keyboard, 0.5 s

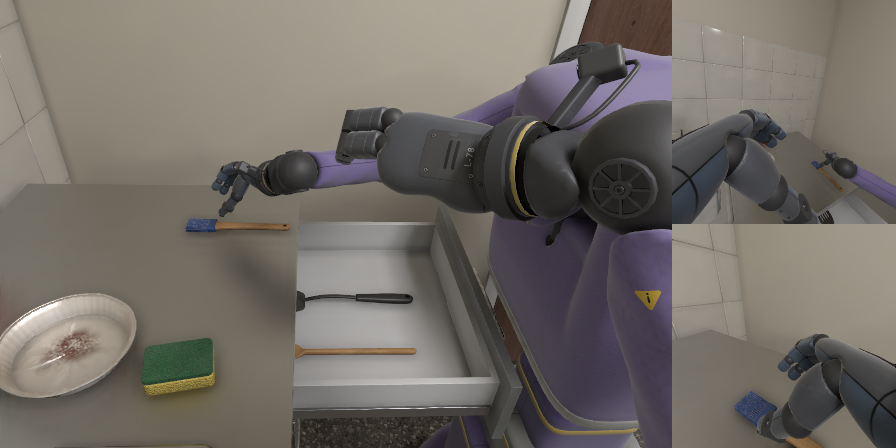R -204 515 807, -66 75 -7, -26 -14 96, 55, tips 17 5 106, 26 75 106, 7 75 106. L 67 195 379, -5 63 78, 98 20 -10, 83, tips 17 11 104, 26 -92 107, 7 -92 107. Camera 729, 2 58 82, 100 -4 0

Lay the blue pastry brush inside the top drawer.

R> a25 f28 s2 e1
